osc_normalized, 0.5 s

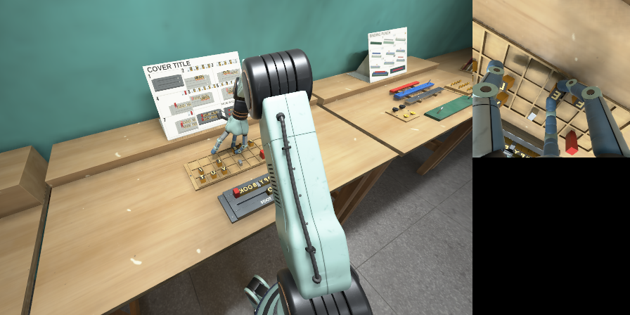R 426 -332 36, 9 17 -98, -41 -89 -19, 69, tips 0 -87 145, 17 10 147, -17 10 147. Base. Camera 28 146 577, 45 -57 -69, -78 -62 0

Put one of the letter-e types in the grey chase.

[0.000, 0.000, 0.000, 0.000, 0.000, 0.000, 0.27, 0.000, 0.000, 0.000, -0.047, -0.017, -0.013, 0.041, -0.006, -0.006, 0.000, 0.000, 0.000]
